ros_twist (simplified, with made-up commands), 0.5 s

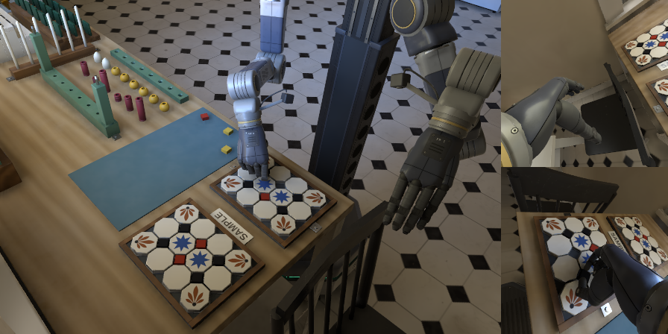R 388 69 17, -23 8 -97, 69 72 -10, 9, tips 18 30 107, 18 62 108, 7 45 63, -10 43 56, -22 42 51. L 422 420 231, 0 0 -100, -98 -19 0, 96, tips 15 12 123, 21 -106 124, 4 -106 125, -13 -107 122, -28 -104 102. Base. Camera 952 539 741, -53 -49 -69, -71 71 4

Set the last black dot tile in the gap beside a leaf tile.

right_twist: {linear: {x: 0.001, y: -0.001, z: -0.008}, angular: {x: 0.02, y: 0.06, z: 0.00}}
right_gripper: {position: 0.000}
right_thumb: {thumb_x: 0.000, thumb_y: 0.000, thumb_z: 0.000}
right_index: {index_x: 0.000, index_y: 0.000, index_z: 0.000}
right_middle: {middle_x: 0.000, middle_y: 0.000, middle_z: 0.000}
right_ring: {ring_x: 0.000, ring_y: 0.000, ring_z: 0.000}
right_little: {little_x: 0.000, little_y: 0.000, little_z: 0.000}
left_twist: {linear: {x: 0.000, y: 0.000, z: 0.000}, angular: {x: 0.00, y: 0.00, z: 0.00}}
left_gripper: {position: 0.096}
left_thumb: {thumb_x: 0.000, thumb_y: 0.000, thumb_z: 0.000}
left_index: {index_x: 0.000, index_y: 0.000, index_z: 0.000}
left_middle: {middle_x: 0.000, middle_y: 0.000, middle_z: 0.000}
left_ring: {ring_x: 0.000, ring_y: 0.000, ring_z: 0.000}
left_little: {little_x: 0.000, little_y: 0.000, little_z: 0.000}
cmd_vel: {linear: {x: 0.000, y: 0.000}, angular: {z: 0.000}}
